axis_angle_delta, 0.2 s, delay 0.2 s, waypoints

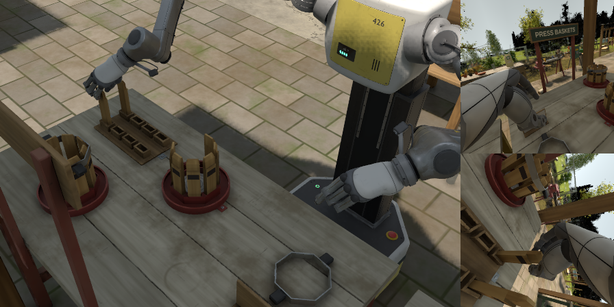R 678 -580 153, 2 -58 -81, 100 3 0, 24, tips 15 31 134, 25 71 136, 7 71 135, -11 76 131. L 646 290 302, 20 -51 -83, -93 17 -33, 24, tips 14 -22 134, 17 -79 135, 7 -47 80, -11 -44 71. Base. Camera 1287 653 1048, -52 -54 -66, -72 69 1

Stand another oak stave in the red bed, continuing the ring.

right position: 0.0 0.0 0.0; rotation: 0.09 -0.82 0.56 0.1; gripper: 0.0; thumb: 0.4 2.2 -0.5; index: -0.1 -1.2 -0.4; middle: 0.0 -1.1 -0.5; ring: 0.0 0.1 0.0
left position: 0.0 0.1 0.0; gripper: 2.4; thumb: 0.0 -0.1 0.0; index: 0.0 0.1 0.0; middle: 0.0 0.0 0.0; ring: 0.0 0.0 0.0
base: 0.0 0.1 0.0
